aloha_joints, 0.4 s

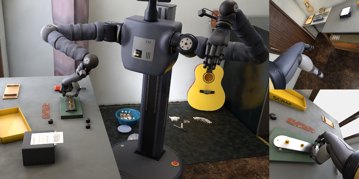R joints 91 46 -106 127 62 -109 148, 430 -240 38, 0 1 -100, 39 -92 -1, 2, tips 18 34 106, 18 57 108, 7 45 63, -10 43 56, -22 42 51. L joints 24 92 25 118 97 -99 29, 374 410 346, 0 0 -100, -100 0 0, 96, tips 15 12 123, 21 -106 124, 4 -106 125, -13 -107 122, -28 -104 102. Torso joints 588. Camera 1607 669 740, -83 -39 -40, -45 89 6
[0.414, 1.602, 0.429, 2.053, 1.690, -1.732, 0.501, 1.00, 0.015, 0.012, 0.123, 0.021, -0.106, 0.124, 0.004, -0.106, 0.125, -0.013, -0.107, 0.122, -0.028, -0.104, 0.102, 1.580, 0.795, -1.851, 2.208, 1.081, -1.897, 2.585, 0.02, 0.018, 0.034, 0.106, 0.018, 0.057, 0.108, 0.007, 0.045, 0.063, -0.010, 0.043, 0.056, -0.022, 0.042, 0.051, 0.588]

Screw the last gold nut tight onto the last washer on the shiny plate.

[0.408, 1.605, 0.432, 2.050, 1.691, -1.728, 0.500, 1.00, 0.015, 0.012, 0.123, 0.021, -0.106, 0.124, 0.004, -0.106, 0.125, -0.013, -0.107, 0.122, -0.028, -0.104, 0.102, 1.644, 0.713, -1.916, 2.104, 1.279, -1.907, 2.840, 0.00, 0.020, 0.041, 0.104, 0.020, 0.051, 0.105, 0.007, 0.044, 0.063, -0.010, 0.043, 0.056, -0.021, 0.041, 0.051, 0.587]
